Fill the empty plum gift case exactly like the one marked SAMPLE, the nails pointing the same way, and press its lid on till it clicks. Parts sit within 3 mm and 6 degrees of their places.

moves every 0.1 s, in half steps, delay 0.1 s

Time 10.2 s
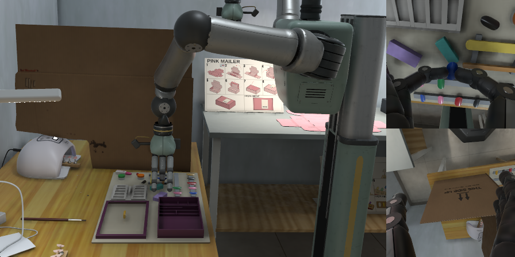C516 R537536667500600500498500400126t500425645i523574647m500574647r477574647e596468720 L479635572500600494494506600007t500515629i523409638m500489631r477409638e505519520

L449502425498500502500e508522465
L456504433496500501500
L462500448
L477502466498500500500e502512490
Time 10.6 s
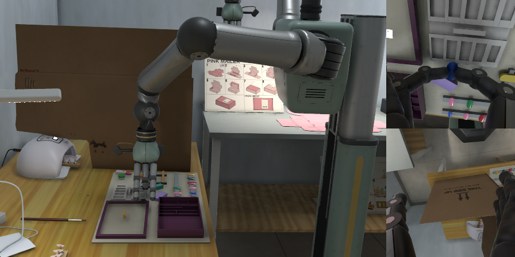C516 R537536667500600500498500400126t500425645i523574647m500574647r477574647e596468720 L468636556500600492494508600007t500514629i523409638m500489631r477409638e506522514

L488500481
hold
hold
hold
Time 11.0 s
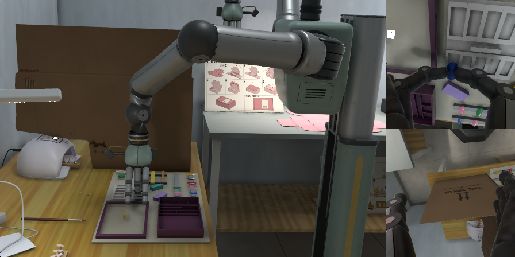C516 R537536667500600500498500400126t500425645i523574647m500574647r477574647e596468720 L465636553500600492494508600007t500514629i523409638m500489631r477409638e507523513

hold
hold
L500498500
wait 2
L502500500
hold
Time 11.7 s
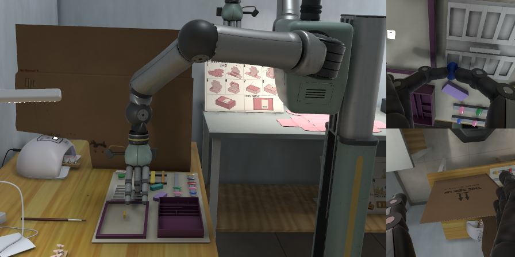C516 R537536667500600500498500400126t500425645i523574647m500574647r477574647e596468720 L465636553500600492495508600007t500514629i523409638m500489631r477409638e507523513

hold
L502504498
L504512499500498502500
L504516499
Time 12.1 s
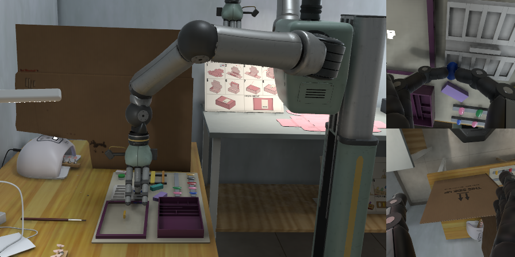C516 R537536667500600500498500400126t500425645i523574647m500574647r477574647e596468720 L465638553500600492494508599007t500514629i523409638m500489631r477409638e506524513

L502516498
L500512500
L502508500
hold
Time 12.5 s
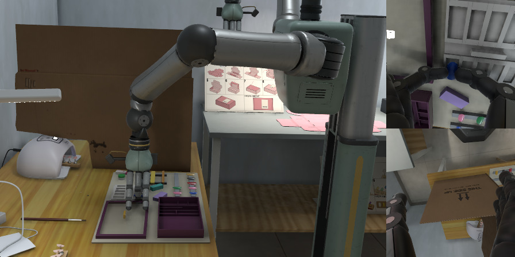C516 R537536667500600500498500400126t500425645i523574647m500574647r477574647e596468720 L465641553499600491494508599007t500514629i523409638m500489631r477409638e506526514

hold
Lm500502499
Lt500499500m500501500
Lt500501500m500499500
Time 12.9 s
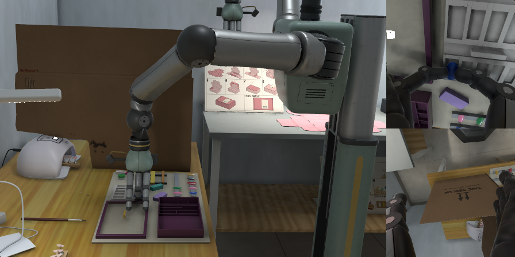C516 R537536667500600500498500400126t500425645i523574647m500574647r477574647e596468720 L466641553499600491494508599007t500514629i523409638m500489631r477409638e506526514

hold
Lt500502500m500498500
Lt500502500m500498500
Lt500503500m500497500
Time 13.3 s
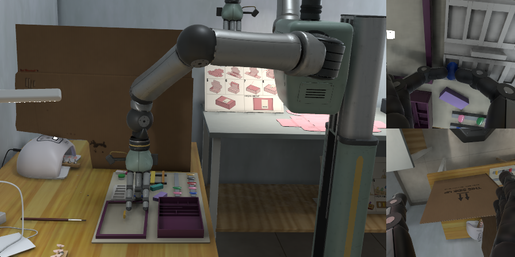C516 R537536667500600500498500400126t500425645i523574647m500574647r477574647e596468720 L466641553499600491494508599010t500515629i523409638m500488631r477409638e506526514

Lt500503500m500498500
Lt500503500
Lt500503500
hold
